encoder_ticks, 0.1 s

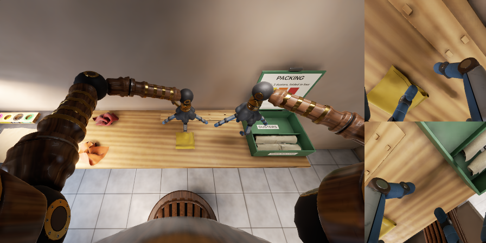R joints 72 75 -104 119 -110 86 48, 550 -347 159, 0 0 -100, -100 -3 0, 62, tips 0 -41 179, 146 0 157, 0 41 179, -146 0 157. L joints 18 78 -114 91 -106 66 79, 636 -22 49, 4 0 -100, 100 0 4, 53, tips 0 36 179, 146 0 157, 0 -36 178, -146 0 158. Torso joints 459. Base. Head 0 56. Camera 109 -3 871, 55 0 -83, 0 -100 0
2865,2899,866,3407,792,3024,2598,62,0,-41,179,146,0,157,0,41,179,-146,0,157,2253,2938,748,3081,846,2797,2945,53,0,36,179,146,0,157,0,-36,178,-146,0,158,459,0,0,2048,2047,2686

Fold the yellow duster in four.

2865,2899,866,3407,792,3024,2598,62,0,-41,179,146,0,157,0,41,179,-146,0,157,2253,2940,750,3083,848,2799,2945,54,0,36,179,145,0,158,0,-37,178,-146,0,158,459,0,0,2048,2048,2686
